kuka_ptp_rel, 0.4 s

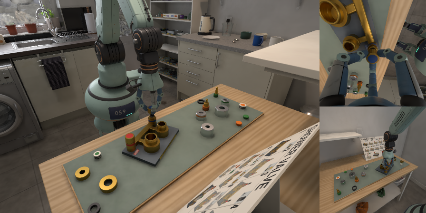R joints -6 6 125 -1 40 -161, 351 40 105, 0 0 -100, -98 21 0, 25, tips 0 -21 146, 18 10 146, -18 10 146. Torso joints 261. Base. Camera 901 -203 469, -77 39 -51, 46 89 -2

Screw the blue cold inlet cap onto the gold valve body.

PTP_REL {A1 0.05, A2 0.39, A3 0.38, A4 -0.01, A5 -0.76, A6 -0.02}
GRIP(9.8)
